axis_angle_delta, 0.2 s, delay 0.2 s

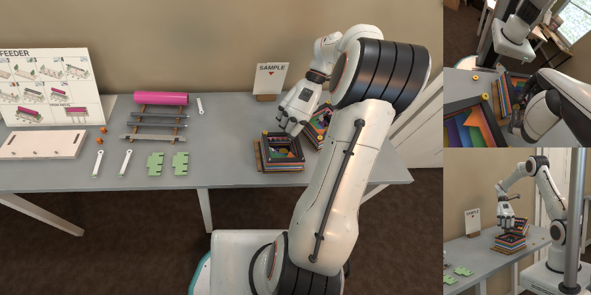R 520 -117 858, 0 1 -100, -81 58 0, 6, tips 24 47 154, 25 87 157, 9 61 105, -14 57 93, -30 55 85. Base. Head 0 54. Camera 14 155 1473, 58 0 -81, 0 -100 0

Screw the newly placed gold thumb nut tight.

position: -0.2 0.2 0.0; rotation: -0.01 0.00 1.00 35.3; gripper: 0.3; thumb: 0.0 0.2 0.0; index: 0.0 -0.2 -0.1; middle: 0.0 0.0 0.0; ring: 0.0 0.0 0.0; little: 0.0 0.0 0.0
base: 0.0 0.0 0.0
